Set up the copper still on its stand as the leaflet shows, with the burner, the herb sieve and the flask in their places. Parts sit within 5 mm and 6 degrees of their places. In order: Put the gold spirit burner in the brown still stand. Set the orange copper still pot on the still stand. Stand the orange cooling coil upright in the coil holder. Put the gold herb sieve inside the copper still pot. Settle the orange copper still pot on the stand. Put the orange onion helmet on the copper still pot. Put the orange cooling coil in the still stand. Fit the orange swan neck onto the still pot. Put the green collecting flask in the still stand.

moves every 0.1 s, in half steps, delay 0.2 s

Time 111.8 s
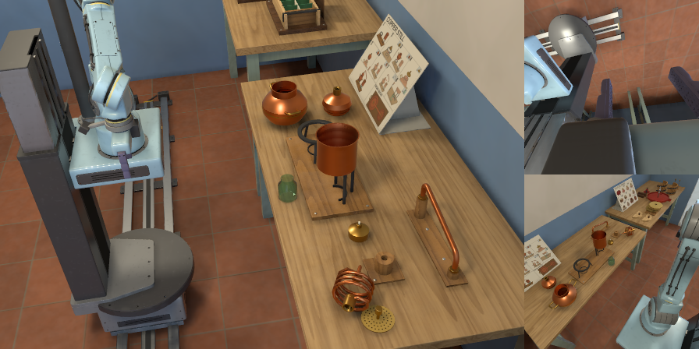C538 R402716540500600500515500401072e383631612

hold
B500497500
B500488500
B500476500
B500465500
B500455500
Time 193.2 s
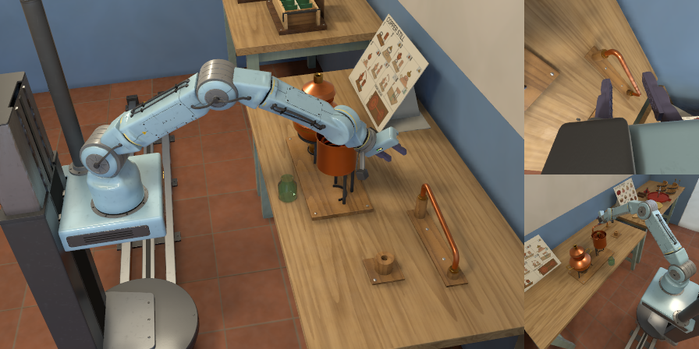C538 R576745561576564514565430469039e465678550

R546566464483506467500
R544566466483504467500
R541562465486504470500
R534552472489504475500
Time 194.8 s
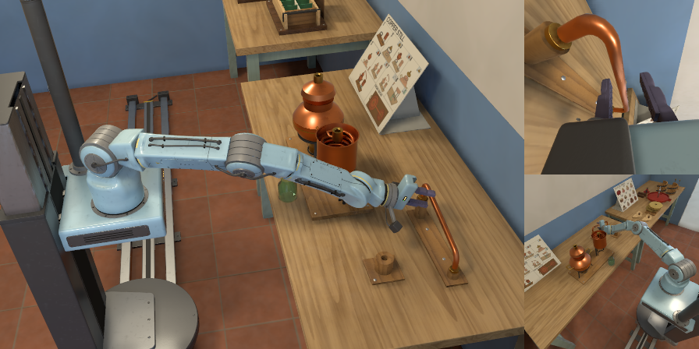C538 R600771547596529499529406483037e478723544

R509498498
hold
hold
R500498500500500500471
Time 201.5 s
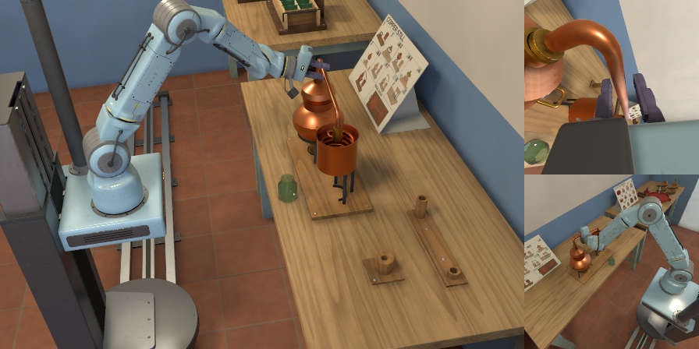C538 R534715633596529499528406483028e436649593

R477492498500502500500
R453486497497502500503
R444496489489494493500
R452516477483488489503e487490485
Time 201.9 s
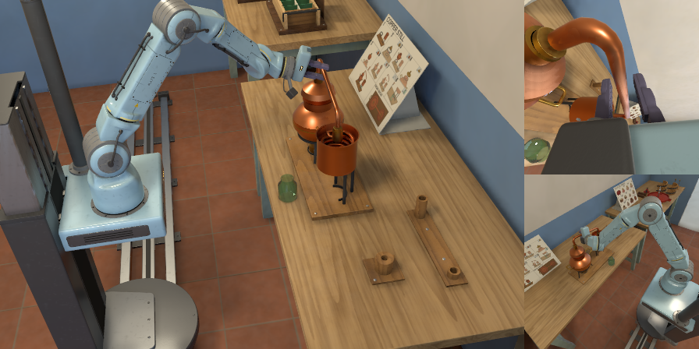C538 R531714632596529499528406483028e433646593

R469530469476484484500
R484534469473484483503
R491540471473482483500
R491540471472482482500
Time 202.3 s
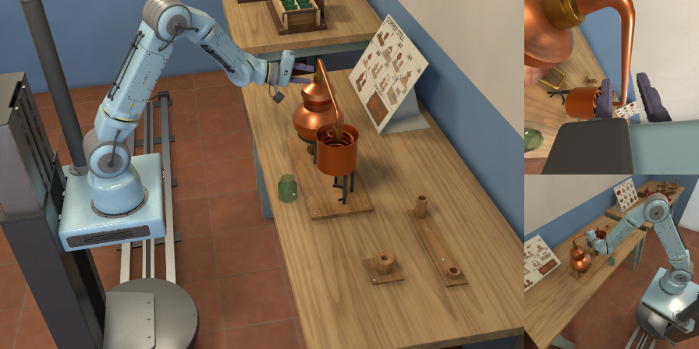C538 R522717627598520504520402500034e433646590

R492538472472482482500
R492538472472482482505
R492536472472482482500
R492534475473482483500
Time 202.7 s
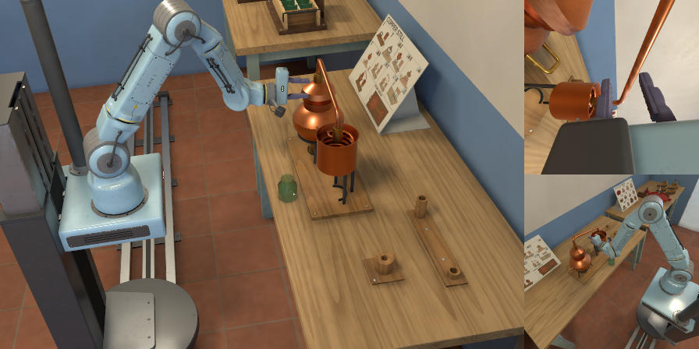C538 R520726621599508514505403522038e440651590

R491536476473482483500
R491536474473482483504e541532484
R494534474473482483500
R492534475472482482500
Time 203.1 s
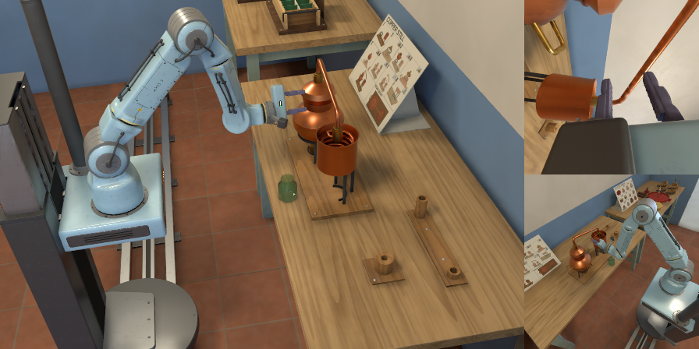C538 R518734616597500526489410542042e448657588

R491534476472482482500
R491536476473482483504
R491536474473480483500
R491534476475480482500
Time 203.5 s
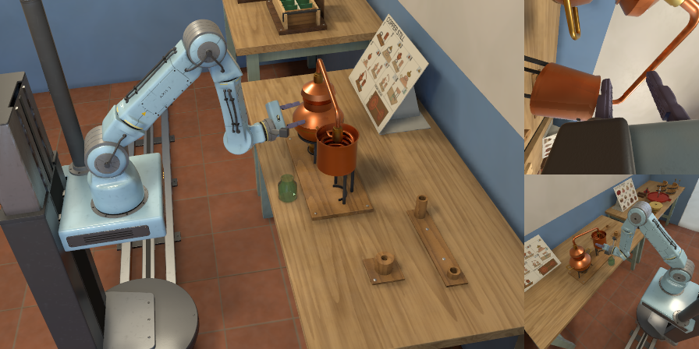C538 R516741610592495540471423557047e456665585

R491536474473482481500
R491538474472482482505
R492536475473482483500
R491536474473482483500
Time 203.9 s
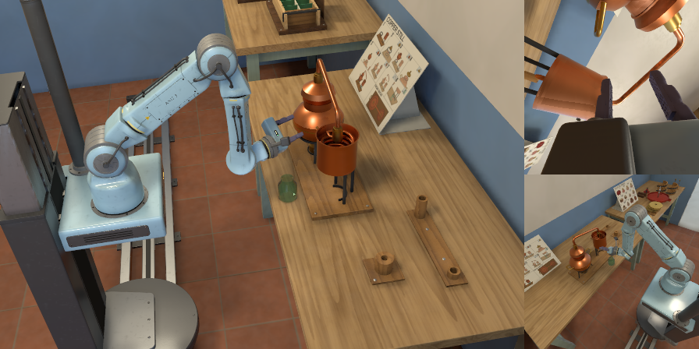C538 R514749605584492554453442566051e463673581

R491538474473482483500
R489540475473482483505
R488542473472482482500
R488542471472482482500
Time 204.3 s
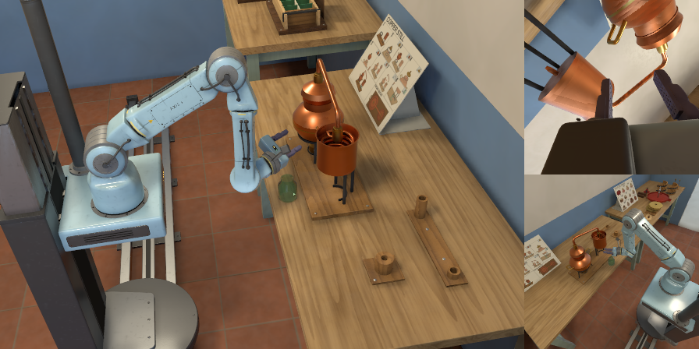C538 R512757599575495566437463568056e468681580

R490542469473482483500
R490542469475484482504
R490540472476486484500
R491534476480488488500
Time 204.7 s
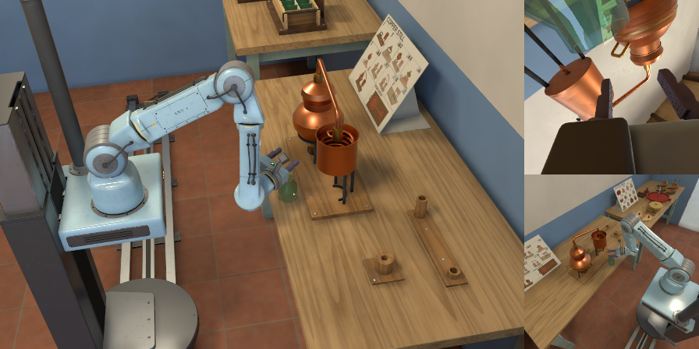C538 R509767593565500576424486564061e472690579

R494522487488492495500
R499508496496496498500
hold
R500500500
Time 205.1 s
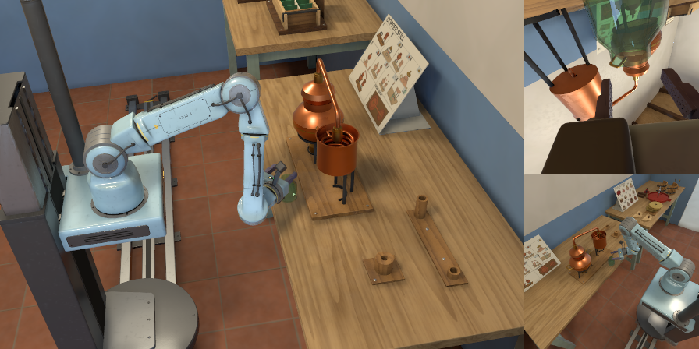C538 R508773588559505581419500559062e474695579

R500502500
R501514504
R505526509498502501500
R505532512
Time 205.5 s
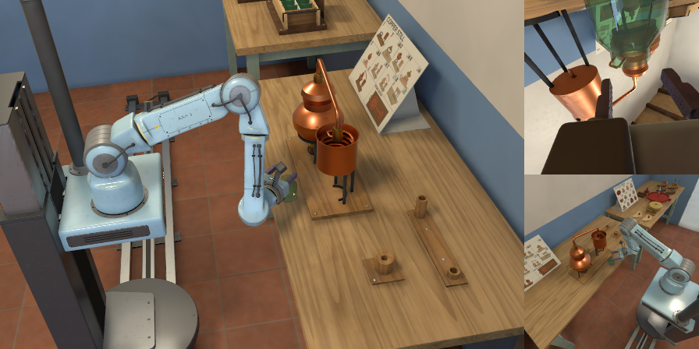C538 R508774589559505581419500559062e474696579

R503530510
R501524507
R499514508
R498508507
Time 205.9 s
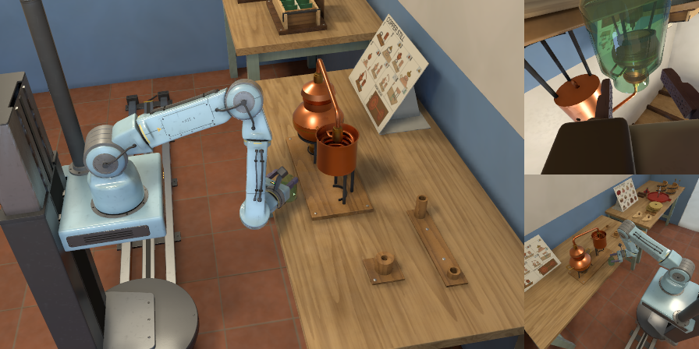C538 R509780591559506580420500559062e476701580

hold
hold
R500500500500500500469
hold
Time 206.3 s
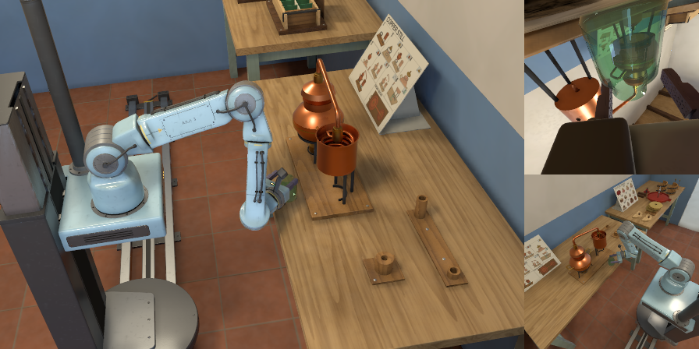C538 R508781592559506580420500559062e476702580

hold
hold
hold
hold
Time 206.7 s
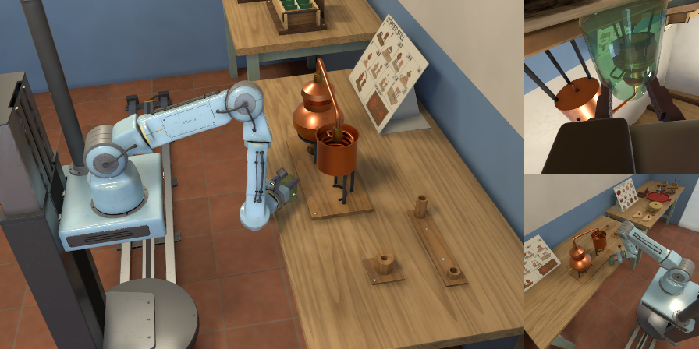C538 R508781592559506580420500559041e476702581

hold
hold
R502476499
R510456497500504500500
R539456491498516501500
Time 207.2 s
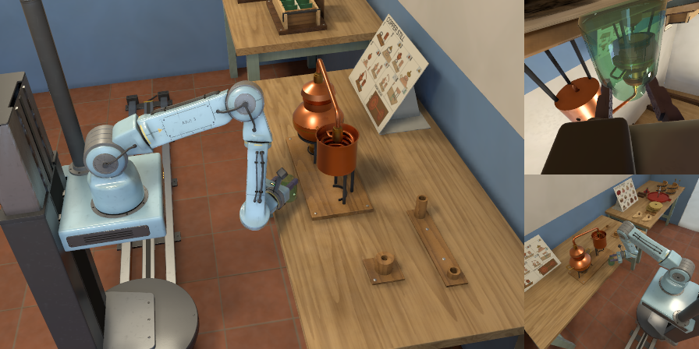C538 R509779592559506580420500559041e476701581

R571474482498528501500
R589490478500534500500
R589504478500534500500
R573508481500530500500
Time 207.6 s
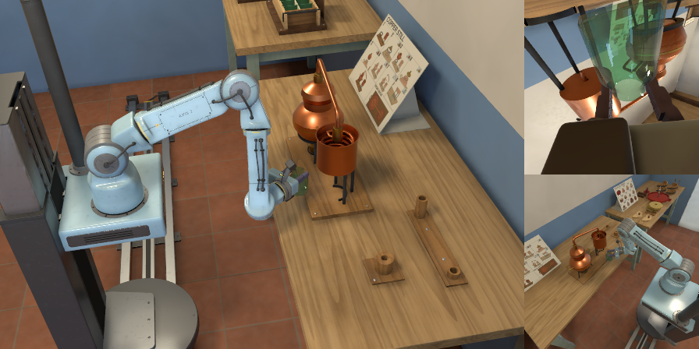C538 R522773588572506569431500572041e473695584

R554506486500522500500
R529502491500512500500
R510502497500506500500
hold
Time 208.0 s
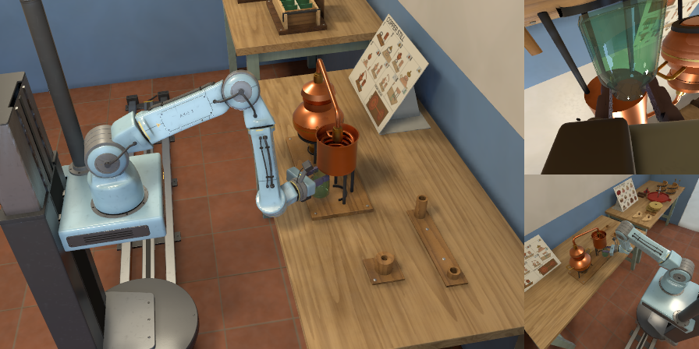C538 R534774586582506557443500582041e473697588

R500500500
R503500500
R514504501e502512509
R525510505
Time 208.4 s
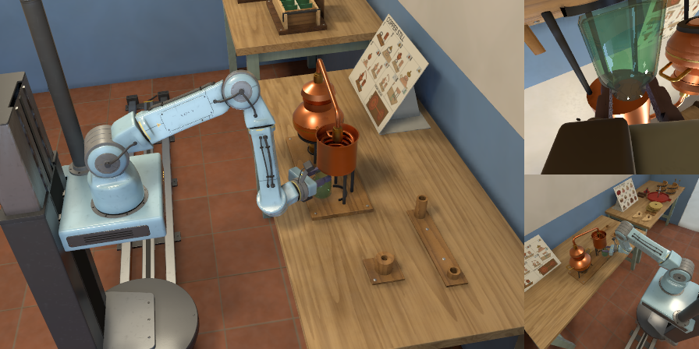C538 R534774585583506556444500583040e473698588

R529510507502500499500
R532504504
R531502503
R528504505
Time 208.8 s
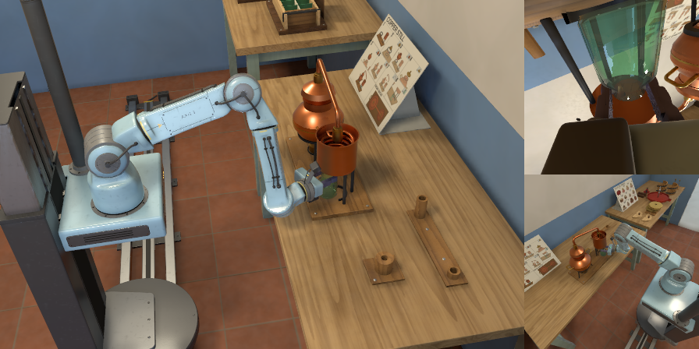C538 R540776586583505556444500583040e474701590

R521506503
R511508501
R503506500
hold
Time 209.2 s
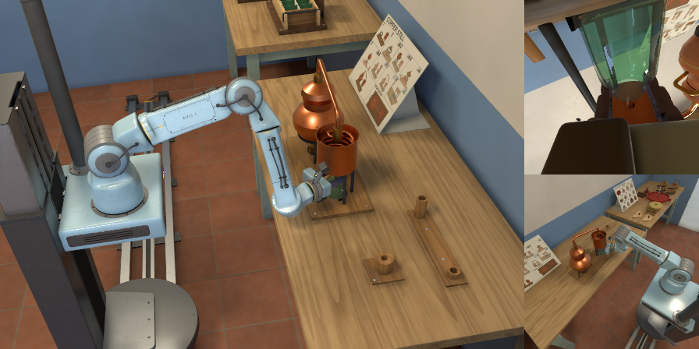C538 R545777587583505556444500583041e475704591

hold
R500500500
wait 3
R500500500500500500510
hold
hold
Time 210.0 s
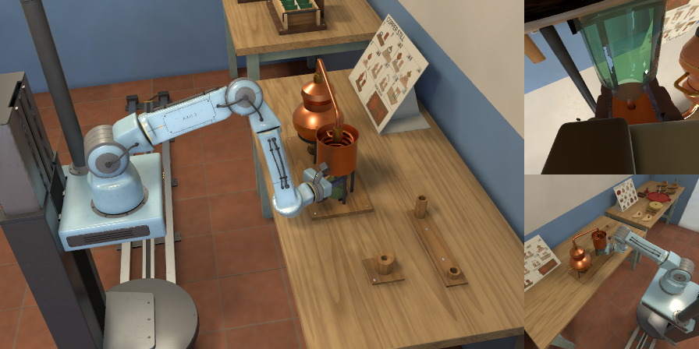C538 R545777587583505556444500583043e475704591

hold
hold
R500502494
R494502490
R479502481
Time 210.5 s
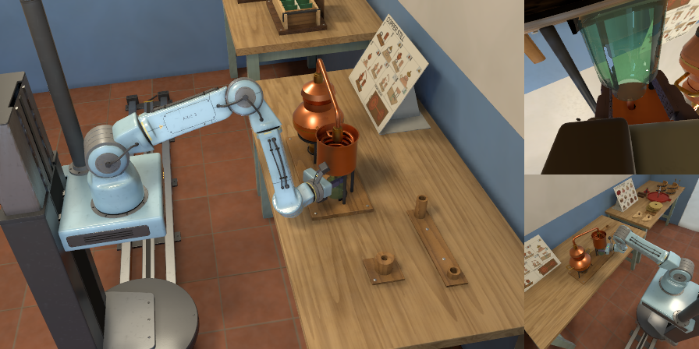C538 R545777587583505556444500583051e475704590

R465500474
R459498469
R455492468500498500508
R451480460
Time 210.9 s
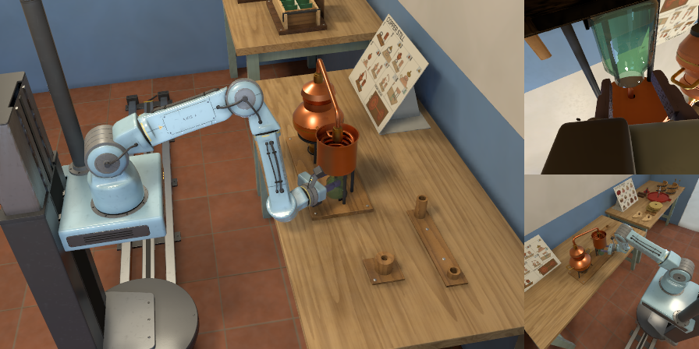C538 R538777582583505555444500583051e475702586

R447470453500500500514
R443464448
R447466453500500500507
R459472464
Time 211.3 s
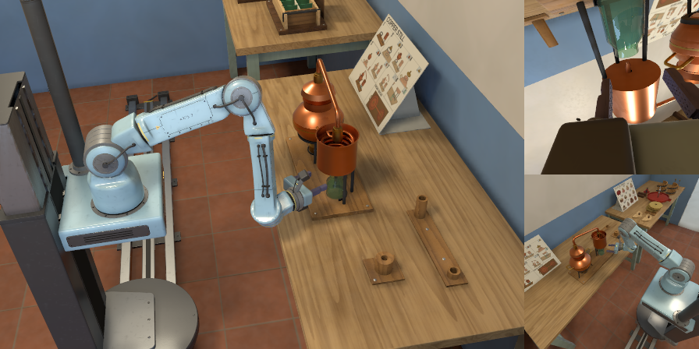C538 R527771572583506556444500583068e474695577

R475482477
R488492489
hold
hold
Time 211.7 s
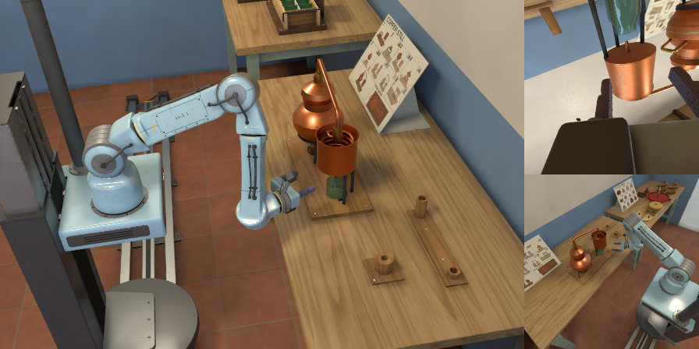C538 R520767566583506556444500583072e473690571

hold
hold
hold
R500500497
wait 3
